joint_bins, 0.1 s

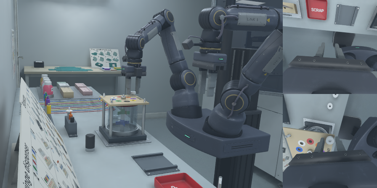R joints -5 15 21 111 -25 67 114, 372 -128 191, 0 0 -100, -97 -25 0, 37. L joints -43 -15 -40 105 -29 88 5, 309 340 280, 0 0 -100, 0 -100 0, 34. Torso joints 525. Base. Camera 838 1057 432, -39 -90 -19, -92 39 5

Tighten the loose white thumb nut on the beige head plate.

132 128 133 128 127 128 87 86 128 128 128 128 128 128 128 78 128 128 128 128
